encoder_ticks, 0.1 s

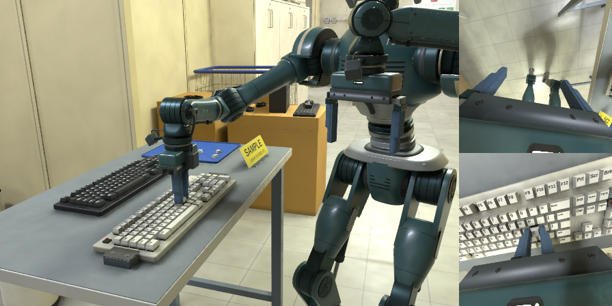R joints 62 23 -49 60 -127 99 91, 593 -232 47, 0 0 -100, -92 -40 0, 17. L joints 101 38 -88 92 -81 98 -125, 489 170 228, 0 0 -100, 0 -100 0, 110. Torso joints 388. Base. Camera 1171 509 419, -68 -68 -28, -70 72 -3
2756,2314,1486,2727,604,3176,3080,17,3196,2476,1042,3094,1126,3161,627,110,388,0,0,2048

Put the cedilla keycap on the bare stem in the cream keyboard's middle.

2754,2313,1486,2726,604,3173,3080,13,3196,2476,1042,3094,1126,3161,627,110,388,0,0,2048
